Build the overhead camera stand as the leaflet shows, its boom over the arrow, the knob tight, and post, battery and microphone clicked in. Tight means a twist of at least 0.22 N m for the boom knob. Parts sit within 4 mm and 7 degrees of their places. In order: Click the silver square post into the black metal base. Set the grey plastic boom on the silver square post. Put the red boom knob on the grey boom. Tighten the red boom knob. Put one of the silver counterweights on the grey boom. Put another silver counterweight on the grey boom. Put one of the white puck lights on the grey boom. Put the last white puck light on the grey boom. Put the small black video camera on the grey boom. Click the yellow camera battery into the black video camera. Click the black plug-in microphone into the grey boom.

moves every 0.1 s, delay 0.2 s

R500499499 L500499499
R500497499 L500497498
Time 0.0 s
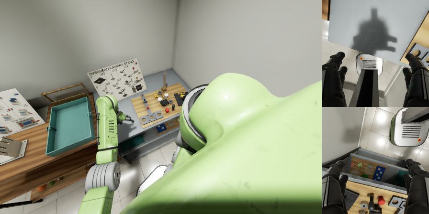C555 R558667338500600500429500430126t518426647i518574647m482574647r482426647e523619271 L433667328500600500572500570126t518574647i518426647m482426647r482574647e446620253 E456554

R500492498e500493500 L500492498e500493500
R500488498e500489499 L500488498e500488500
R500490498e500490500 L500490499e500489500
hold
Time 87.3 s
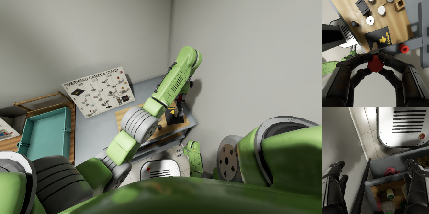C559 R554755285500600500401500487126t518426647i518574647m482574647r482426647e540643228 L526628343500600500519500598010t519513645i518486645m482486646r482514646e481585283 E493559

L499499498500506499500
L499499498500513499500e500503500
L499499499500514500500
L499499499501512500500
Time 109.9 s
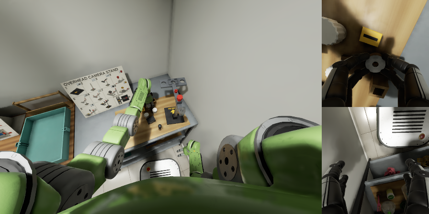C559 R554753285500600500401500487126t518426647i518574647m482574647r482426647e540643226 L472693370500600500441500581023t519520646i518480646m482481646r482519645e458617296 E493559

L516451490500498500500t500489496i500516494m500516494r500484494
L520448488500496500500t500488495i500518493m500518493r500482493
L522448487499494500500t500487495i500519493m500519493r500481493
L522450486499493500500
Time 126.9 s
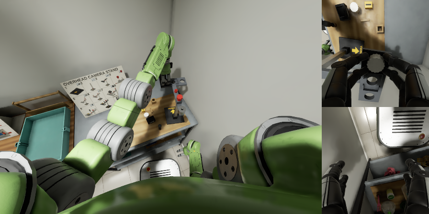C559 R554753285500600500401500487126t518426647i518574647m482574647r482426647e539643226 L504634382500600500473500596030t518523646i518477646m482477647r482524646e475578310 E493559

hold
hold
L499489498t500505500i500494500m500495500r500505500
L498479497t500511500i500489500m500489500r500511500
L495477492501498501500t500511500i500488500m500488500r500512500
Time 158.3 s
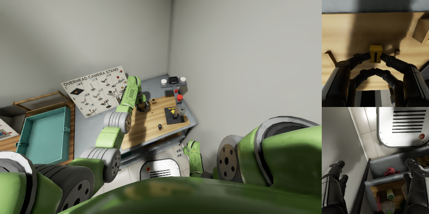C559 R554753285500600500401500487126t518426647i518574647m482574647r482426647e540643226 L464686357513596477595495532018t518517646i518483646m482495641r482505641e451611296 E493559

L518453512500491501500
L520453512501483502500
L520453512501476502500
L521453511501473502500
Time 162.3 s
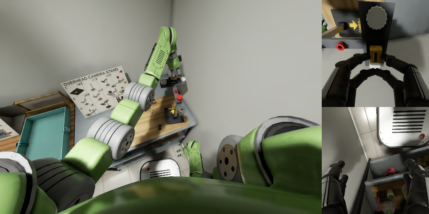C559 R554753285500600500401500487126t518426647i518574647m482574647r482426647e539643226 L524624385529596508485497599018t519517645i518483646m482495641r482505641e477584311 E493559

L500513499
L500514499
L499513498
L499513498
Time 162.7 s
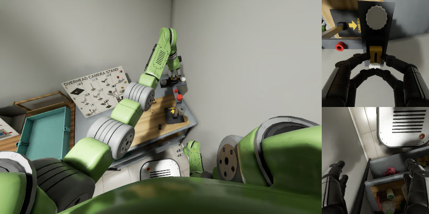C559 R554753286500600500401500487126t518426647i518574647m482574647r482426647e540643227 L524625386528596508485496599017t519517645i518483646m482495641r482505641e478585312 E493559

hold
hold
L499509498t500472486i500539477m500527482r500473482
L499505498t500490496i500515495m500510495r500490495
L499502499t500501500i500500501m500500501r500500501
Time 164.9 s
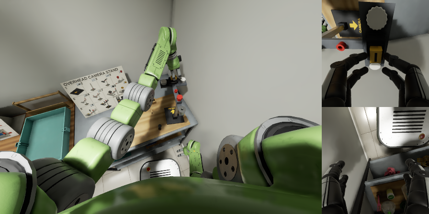C559 R554753285500600500401500487126t518426647i518574647m482574647r482426647e539643226 L524624385529596507485497599032t519524647i518476647m482476647r482524647e477585311 E493559

L492481487500498500500
L487491476499496500500
L482502465499493500500
L478512458499490501500
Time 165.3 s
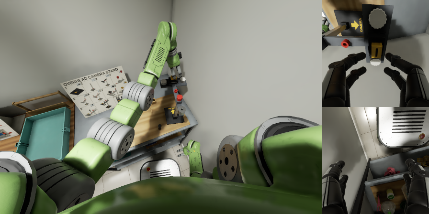C559 R554753285500600500401500487126t518426647i518574647m482574647r482426647e539643226 L523619384529596508485497599041t519528647i518472647m482472647r482528647e477584310 E493559

L477520454498487501500
Re500500502 L479524454497486501500e486532460
Re502500501 L480527454497486502500e485525456
L481527455497486502500e485525456
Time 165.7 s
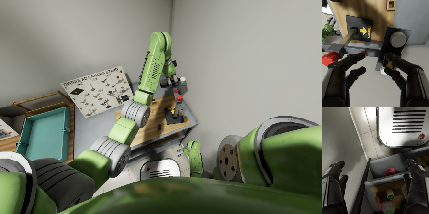C559 R554753285500600500401500487126t518426647i518574647m482574647r482426647e539643226 L515621369527596511473497596043t519530647i518471647m482471647r482529647e472601298 E493559

L483528455498486501500e484525456
L484530456498486501500e484525456
L484532456498486501500e485526456
L485534458498485501500
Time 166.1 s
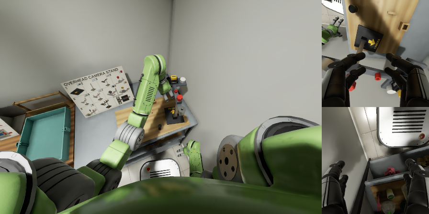C559 R554754285500600500401500487126t518426647i518574647m482574647r482426647e540643227 L506634349523596515451498587043t519530647i518471647m482471647r482530647e465614279 E493559

L487536460498485500500
L488539462499486500500
L489542467499488501500
L491542472499489500500
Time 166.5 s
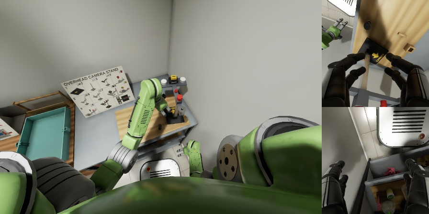C559 R554753285500600500401500487126t518426647i518574647m482574647r482426647e540643227 L500648332520596518433500574043t519530647i518471647m482471647r482530647e458626260 E493559

L493536479499493500500
L495526485500497500500
L497514493500499500500
hold
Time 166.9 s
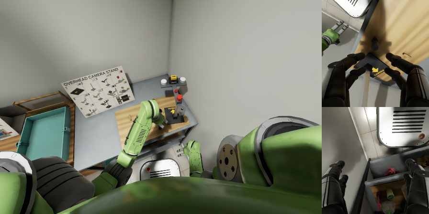C559 R554753285500600500401500487126t518426647i518574647m482574647r482426647e540643227 L496665320516597520423500563043t519530647i518471647m482471647r482530647e452635246 E493559

hold
hold
hold
hold
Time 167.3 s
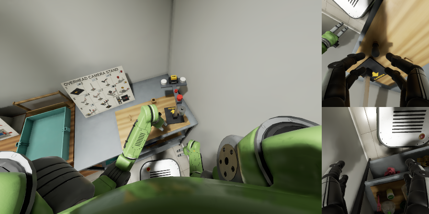C559 R554754285500600500401500487126t518426647i518574647m482574647r482426647e540643227 L495669318516597520422500563043t519530647i518471647m482471647r482530647e450637243 E493559

L500500500
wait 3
L505507505t500498500i500501500m500501500r500499500
L509515511t500491498i500512497m500512497r500488497
L509522511t500497500i500503500m500502500r500498500
L507525508500500500500t500494499i500508499m500507499r500493499
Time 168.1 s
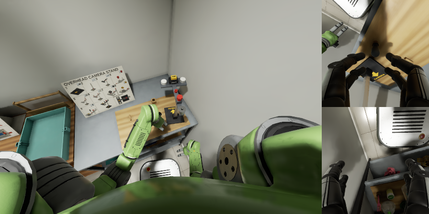C559 R554753285500600500401500487126t518426647i518574647m482574647r482426647e540643227 L496669319516597520422500563043t519530647i518471647m482471647r482530647e451637244 E493559

L503523503t500501500i500498501m500498501r500502501
L500518500m500499501
L499510498t500502501r500502501
hold
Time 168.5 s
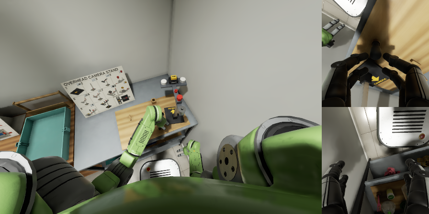C559 R554754285500600500401500487126t518426647i518574647m482574647r482426647e539643227 L499679323516597520422500563029t519523646i518478646m482477646r482523646e452639246 E493559

hold
L500500500
Lt500497500i500502500m500503500r500497500
Lt500491500i500508500m500509500r500491500
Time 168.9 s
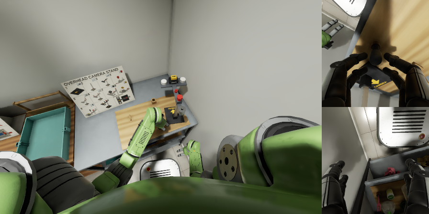C559 R554753285500600500401500487126t518426647i518574647m482574647r482426647e540643227 L499682323516597520422500563033t519525647i518476646m482475647r482525647e452639246 E493559

Lt500487500i500511500m500512500r500488500
Lt500489500i500512500m500512500r500488500
Lt500500499i500499500m500506500r500494500
Lt500495498i500505498m500502499r500498499
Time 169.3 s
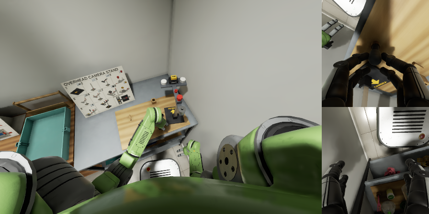C559 R554754285500600500401500487126t518426647i518574647m482574647r482426647e540643227 L499682323516597520422500563021t519517648i518480647m482484647r482516647e452639246 E493559

Lt500482492i500523490m500517491r500483491
Lt500471486i500538479m500532480r500468480
Lt500464478i500550466m500539470r500461470
Lt500465479i500549467m500534474r500466474
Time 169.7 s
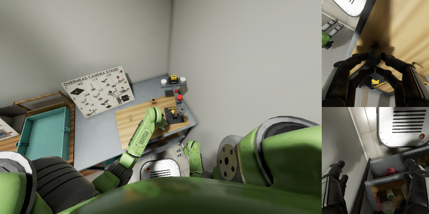C559 R554754285500600500401500487126t518426647i518574647m482574647r482426647e540643227 L499682323516597520422500563020t519516647i518480647m482494643r482506643e452639246 E493559

Lt499467480i500548469m500533476r500467476
Li500547470
L500499499m500532477r500468477
L500497499
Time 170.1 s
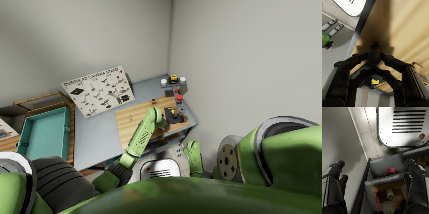C559 R554753285500600500401500487126t518426647i518574647m482574647r482426647e540643227 L499682323516597520422500563018t518514646i518480647m482495642r482505642e452639246 E493559

L500488499i500548469
L500476500
L500463503
L501454507
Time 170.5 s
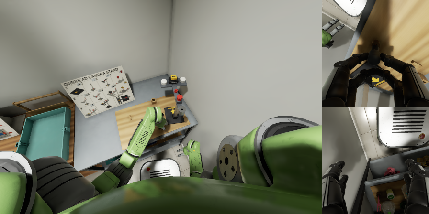C559 R554754285500600500401500487126t518426647i518574647m482574647r482426647e540643227 L499679323516597520422500563018t518514646i518480647m482495642r482505642e452639246 E493559

L502449512
L503448517499499500500
L505448521
L507449523
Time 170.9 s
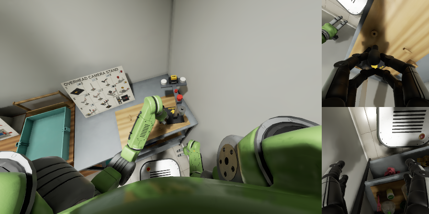C559 R554754285500600500401500487126t518426647i518574647m482574647r482426647e540643227 L500659327516597520422500563018t518514646i518480647m482495642r482505642e455634252 E493559

Re501500500 L510451524e515462530
Re501500500 L512452525500499500500e514455527
Re500500500 L514454527e514453526
Re499500500 L517456528e516454528
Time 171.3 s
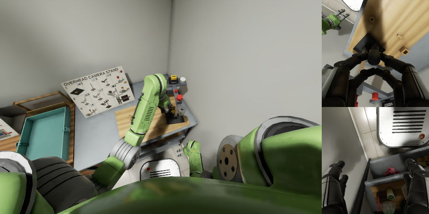C559 R554754285500600500401500487126t518426647i518574647m482574647r482426647e540643227 L504638337516597519422501562018t518514646i518480647m482495642r482505642e462621266 E493559

L522461530t501468481i499548468m500533476r500467476e519461532
L527467534501499500500e522468535
L531479537e524475536
L532490538e523480534
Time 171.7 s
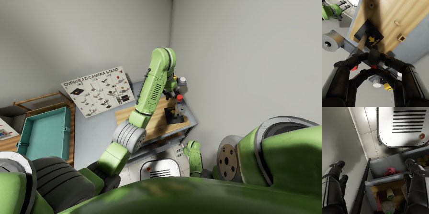C559 R554754285500600500401500487126t518426647i518574647m482574647r482426647e540644227 L512621350516597519421501561018t518514646i518480647m482495642r482505642e469602278 E493559

L526498532e518485526
L518501522e512491517
L508502510e506499508
Re501498502 L501501502e501504503
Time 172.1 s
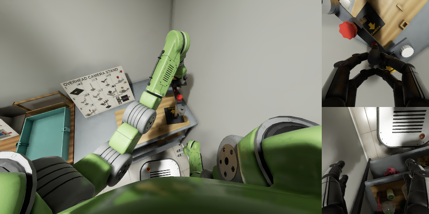C559 R553753285500600500401500487126t518426647i518574647m482574647r482426647e539643226 L524617364514597519421500561018t519514646i518480647m482495642r482505642e478590292 E493559

L499500499
L499500499501500499500
hold
hold
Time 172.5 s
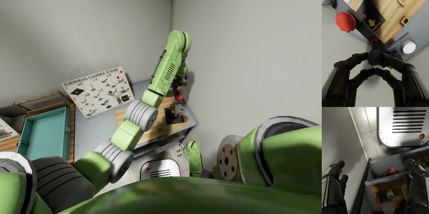C559 R554754285500600500401500487126t518426647i518574647m482574647r482426647e540643227 L525618367515597520420500561018t519514646i518480647m482495642r482505642e480591294 E493559

hold
L499500498500500499500
L498501497500500498500
L498502497500500497500
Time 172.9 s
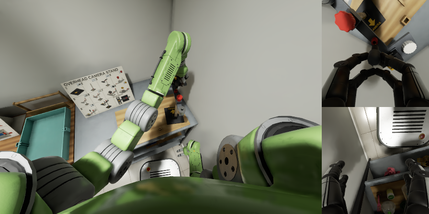C559 R554754285500600500401500487126t518426647i518574647m482574647r482426647e539643226 L525618367516597520421500561018t519514646i518480647m482495642r482505642e480591294 E493559

L498503497501500497500
L498503498
L499504499
L499504499
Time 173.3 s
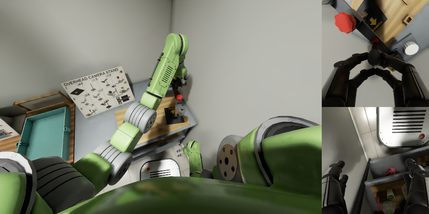C559 R554754285500600500401500487126t518426647i518574647m482574647r482426647e539643227 L525619366519596521421503561018t519514646i518480647m482495642r482505642e479594293 E493559

L499505499
L499505499
L499505498
L499504498
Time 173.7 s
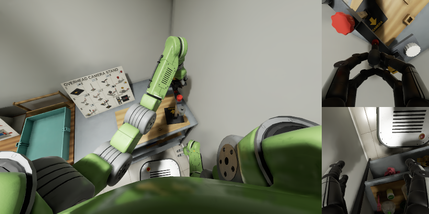C559 R554754285500600500401500487126t518426647i518574647m482574647r482426647e539643227 L525622366519596521421503561018t519514646i518480647m482495642r482505642e479595293 E493559

L499504499
hold
hold
hold
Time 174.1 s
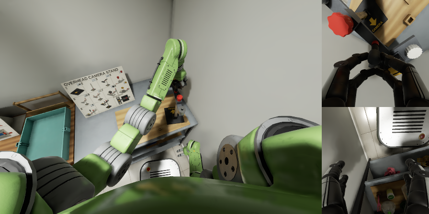C559 R554754285500600500401500487126t518426647i518574647m482574647r482426647e539643227 L525623366519596521421503561018t519514646i518480647m482495642r482505642e479597293 E493559

L499500499
hold
L499500498
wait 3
L499503499
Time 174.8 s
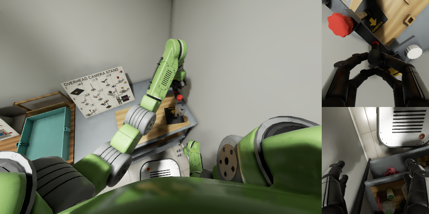C559 R554754285500600500401500487126t518426647i518574647m482574647r482426647e539643227 L525623366519596521421503561018t519514646i518480647m482495642r482505642e478597293 E493559

L499506499
L499508499
L499511499i499549467m500533475
L499513499m500534475r500466475
L499515499t500467481i499550466m500534474r500466474
L500515500499500500500t500465478i500549467
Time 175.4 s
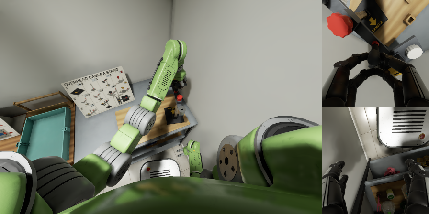C559 R554754286500600500401500487126t518426647i518574647m482574647r482426647e540643227 L525624367520596521421503561018t519514646i518480646m482495642r482505642e479597293 E493559

hold
Li500550467m500535473r500465473
hold
Lt500472485i500541478m500529481r500471481
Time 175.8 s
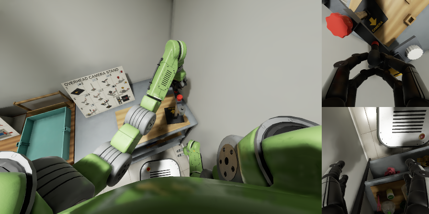C559 R554754286500600500401500487126t518426647i518574647m482574647r482426647e540643228 L525624367520596521421503561018t519514646i518480646m482495642r482505642e479598294 E493559

L499511499t500490496i500516495m500511495r500489495
L499507499t500501500i500500501m500500501r500500501
L499503499t500501500i500499500m500499500r500501500
L499499498t500501500i500499500m500499499r500501499
L499496498t500502500i500499500m500499499r500501499
Lt500505499i500496499m500493500r500507500
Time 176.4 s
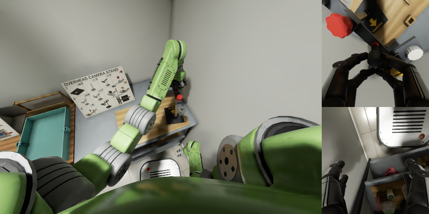C559 R554754285500600500401500487126t518426647i518574647m482574647r482426647e540643227 L525625367519596520421503561021t519516646i518478647m482494644r482506644e478597293 E493559

L499497498t500508500i500494499m500487502r500513502
Lt500506501i500496500m500487503r500513503
Lt500503501i500499500m500490503r500510503
Li500503500m500494501r500506501
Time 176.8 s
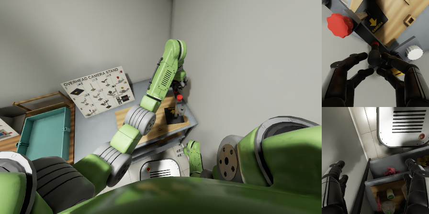C559 R554754285500600500401500487126t518426647i518574647m482574647r482426647e539643226 L525624366520596520421503561028t519520646i518475647m482490643r482510643e478597292 E493559

L499498499t500502500i500501500m500494501r500506501
L499490499t500508500i500494500m500490500r500510500
L499482499t500513500i500488500m500485500r500515500
L497478498t500516500i500484500m500483500r500517500
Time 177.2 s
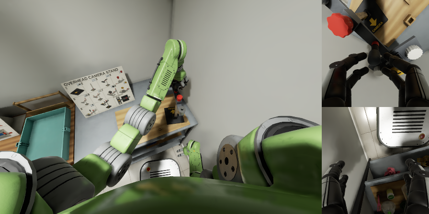C559 R554754285500600500401500487126t518426647i518574647m482574647r482426647e539643226 L525624366520596520421503561035t519525647i518474646m482477646r482523646e478597293 E493559

L494479497m500487500r500513500
L483485496
L471492495
L460498493
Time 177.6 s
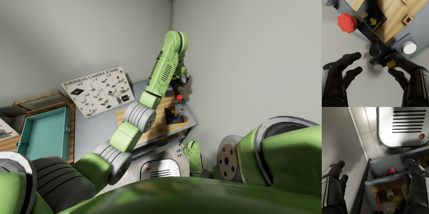C559 R554754285500600500401500487126t518426647i518574647m482574647r482426647e539643227 L524616366520596521421503561065t519541647i518460647m482460646r482540646e478592293 E493559

L453501491
L451502490
L451502491
L453501492
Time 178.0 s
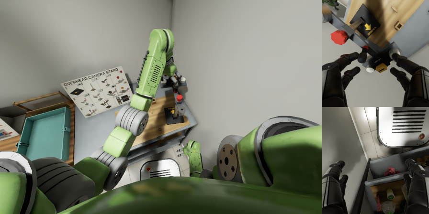C559 R554754285500600500401500487126t518426647i518574647m482574647r482426647e539643226 L509614364520596521421503561069t519543647i518457647m482457646r482543646e470595290 E493559

Re501500500 L456500492e478495485
L465501493e483494488
L476502495e489498493
L487501497e495500498
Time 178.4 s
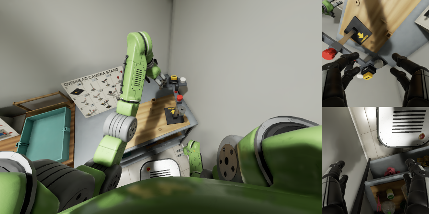C559 R554754285500600500401500487126t518426647i518574647m482574647r482426647e540643227 L490615361520596521421503561069t519543647i518457647m482457646r482543646e460596284 E493559

Le498499500
hold
hold
hold
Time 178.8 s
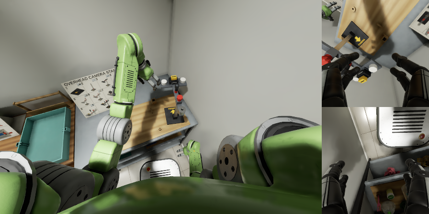C559 R554754285500600500401500487126t518426647i518574647m482574647r482426647e540643227 L483615360520596521421503561069t519543647i518457647m482457646r482543646e457596282 E493559

hold
L500499498
hold
hold
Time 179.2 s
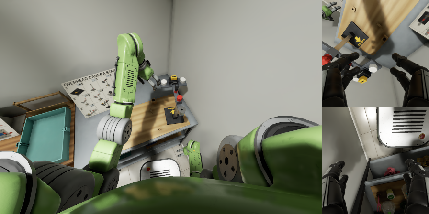C559 R554754285500600500401500487126t518426647i518574647m482574647r482426647e540643227 L483615359520596521421503561069t519543647i518457647m482457646r482543646e457595282 E493559

hold
L500499499
hold
hold
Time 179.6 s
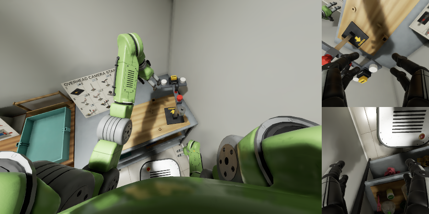C559 R554754285500600500401500487126t518426647i518574647m482574647r482426647e540643227 L483615359520596521421503561069t519543647i518457647m482457646r482543646e457595282 E493559

hold
